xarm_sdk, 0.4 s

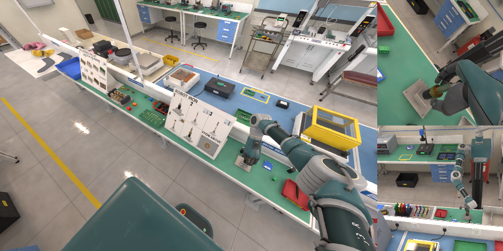R 523 -84 93, -1 1 -100, -93 -38 0, 32, tips 14 23 124, 24 70 126, 6 70 126, -10 40 66, -21 39 60. Base. Camera 116 40 756, 49 33 -80, 56 -83 0
arm.set_servo_cartesian([522.8, -84.2, 93.4, 179.8, 1.0, -68.0])
arm.set_gripper_position(283)
arm.move_thumb(14.4, 23.3, 124.4)
arm.move_index(23.9, 70.2, 125.7)
arm.move_middle(6.1, 70.3, 125.6)
arm.move_ring(-10.0, 40.1, 65.9)
arm.move_little(-21.5, 39.1, 59.8)
base.move(0.0, 0.0, 0.0)

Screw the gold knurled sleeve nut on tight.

arm.set_servo_cartesian([524.6, -86.3, 93.8, 179.8, 0.0, -64.4])
arm.set_gripper_position(282)
arm.move_thumb(14.3, 23.2, 124.4)
arm.move_middle(6.1, 70.3, 125.7)
arm.move_ring(-10.3, 40.2, 65.7)
arm.move_little(-21.0, 39.5, 59.2)
base.move(0.1, -0.1, 0.0)
